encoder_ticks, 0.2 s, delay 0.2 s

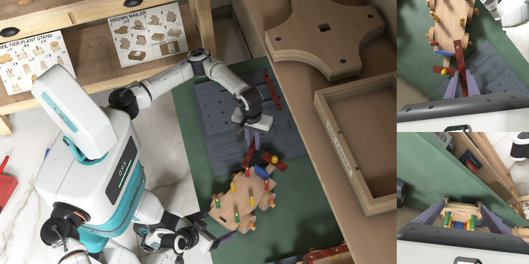R joints 87 41 -110 123 -132 32 -142, 420 22 61, 31 65 -69, -91 42 0, 110. L joints 85 55 -72 97 -92 104 -55, 475 306 155, 1 1 -100, -99 13 0, 19. Torso joints 288. Base. Camera 735 -601 1587, -27 52 -81, 95 30 -12
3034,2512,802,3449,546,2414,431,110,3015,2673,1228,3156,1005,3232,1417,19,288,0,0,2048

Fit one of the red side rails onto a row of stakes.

3037,2512,802,3450,548,2416,431,100,3047,2512,1196,3110,1011,3225,1434,9,287,0,0,2048
